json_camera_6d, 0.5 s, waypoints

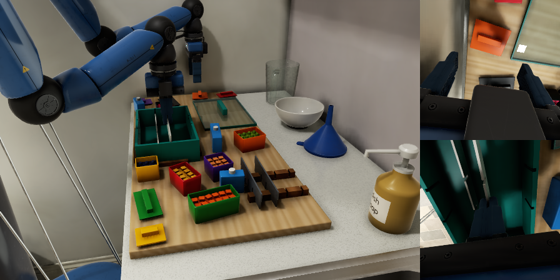R -115 -58 900, 2 89 45, 98 -10 16, 2. L -55 -236 1217, 2 89 45, 18 44 -88, 94. Base. Camera 445, -2 -89 -45
{"right": {"position": [-0.115, -0.058, 0.900], "rotation": [-0.183, -0.439, 0.880, 0.983, -0.097, 0.156], "gripper": 0.002}, "left": {"position": [-0.055, -0.236, 1.217], "rotation": [0.983, -0.099, 0.156, 0.184, 0.440, -0.879], "gripper": 0.094}, "base": [0.000, 0.000, 0.000]}

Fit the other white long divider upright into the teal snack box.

{"right": {"position": [-0.114, -0.050, 0.903], "rotation": [-0.182, -0.447, 0.876, 0.983, -0.097, 0.154], "gripper": 0.000}, "left": {"position": [-0.055, -0.236, 1.218], "rotation": [0.983, -0.099, 0.156, 0.184, 0.441, -0.879], "gripper": 0.094}, "base": [0.000, 0.000, 0.000]}
